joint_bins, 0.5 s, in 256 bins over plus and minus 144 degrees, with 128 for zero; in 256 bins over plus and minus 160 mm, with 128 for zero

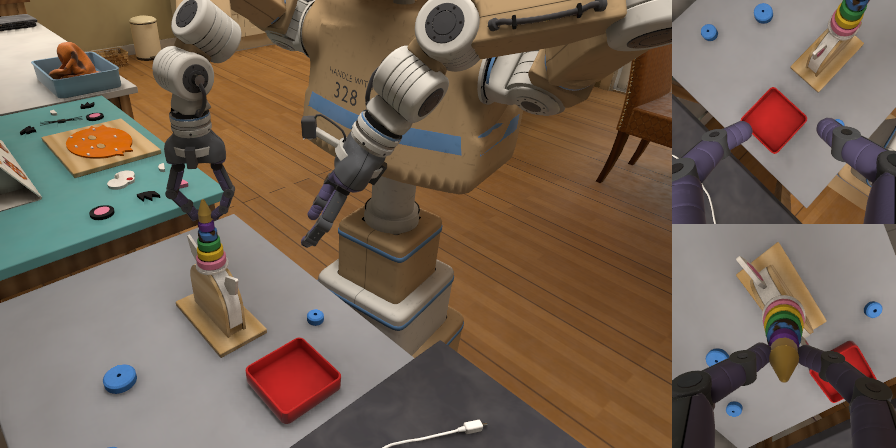R joints 125 -4 -130 78 -54 41 40, 438 -91 244, 0 0 -100, -69 72 0, 17, tips 0 -17 146, 0 17 146. L joints 135 36 -122 119 -41 13 -146, 418 138 309, 29 -41 -87, -81 -58 1, 50, tips 0 34 146, 0 -33 147. Torso joints 483. Base. Camera 858 548 704, -64 -54 -55, -65 76 1

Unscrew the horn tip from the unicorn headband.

128 128 128 128 128 128 75 4 128 128 128 128 128 128 128 128 128 128 128 128 128 101 128 128 128 128 128 128 127 128 128 128
